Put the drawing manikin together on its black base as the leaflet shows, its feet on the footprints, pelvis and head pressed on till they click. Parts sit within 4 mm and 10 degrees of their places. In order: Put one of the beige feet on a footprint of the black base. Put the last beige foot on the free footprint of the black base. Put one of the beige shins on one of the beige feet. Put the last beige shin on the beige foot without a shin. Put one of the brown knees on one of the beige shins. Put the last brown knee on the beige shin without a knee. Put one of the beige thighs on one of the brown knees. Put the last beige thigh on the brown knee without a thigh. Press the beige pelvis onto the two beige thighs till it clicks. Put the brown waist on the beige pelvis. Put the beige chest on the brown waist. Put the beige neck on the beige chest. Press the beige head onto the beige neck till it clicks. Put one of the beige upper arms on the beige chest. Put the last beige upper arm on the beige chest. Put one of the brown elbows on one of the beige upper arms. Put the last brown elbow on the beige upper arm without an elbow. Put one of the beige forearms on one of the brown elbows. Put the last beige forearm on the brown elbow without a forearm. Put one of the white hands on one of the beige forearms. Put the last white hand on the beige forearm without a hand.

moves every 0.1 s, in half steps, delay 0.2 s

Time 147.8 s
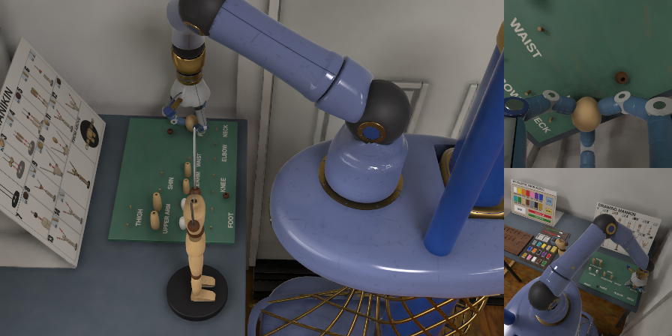C548 R475779539500600500448500585028t500476632i518511632m482510632e488657485

R508422468
R515416448
R518416431
R522418424499502497500
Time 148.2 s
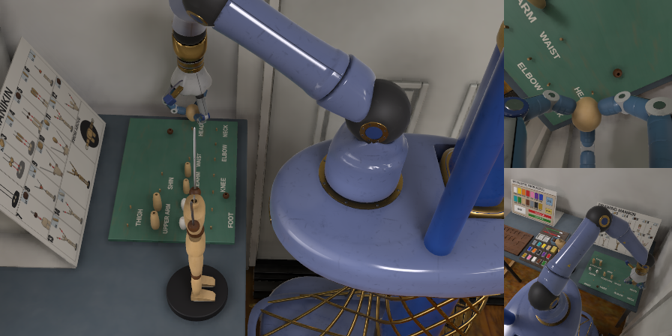C548 R476765533499600500447500585028t500476632i518511632m482510632e492644477

R521418421e540430422
R521420421498502499500e549434421
R521420421i491494495
R523420422
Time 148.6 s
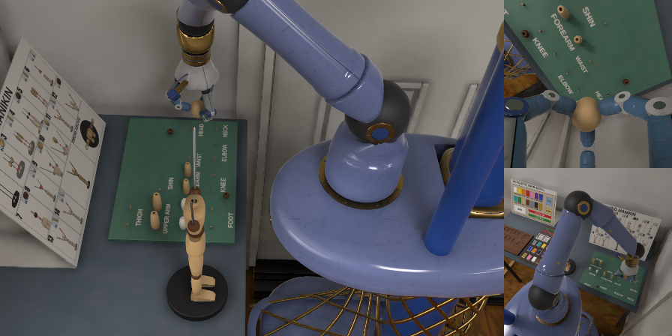C548 R481747517499600500448499586028t500476632i518511632m482510632e501628461

R523420422499502497500
R521420421
R520420423
R520420423e605454463
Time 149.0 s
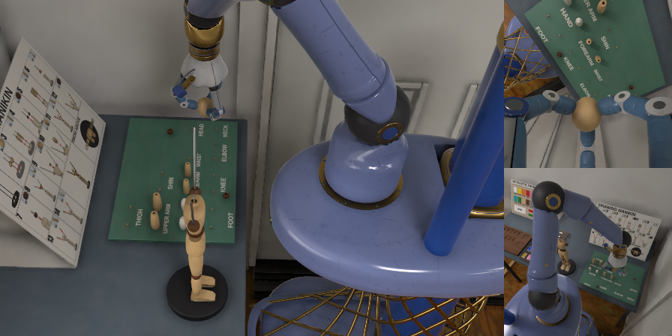C548 R486730501499600501449499586028t500476632i519510632m482510632e519615448

R520420423497502497500e618458488
R518434433e608468505
R518446447e572486482
R515450452500500496500e540504441
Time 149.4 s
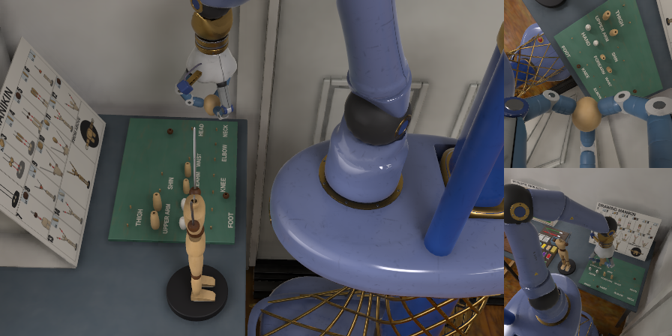C548 R490714485499600500450500586028t500476632i519510632m482510632e544606445

R514438440m509494495
R517426429499502497500
R517420420498502499500
R511424415e548532419
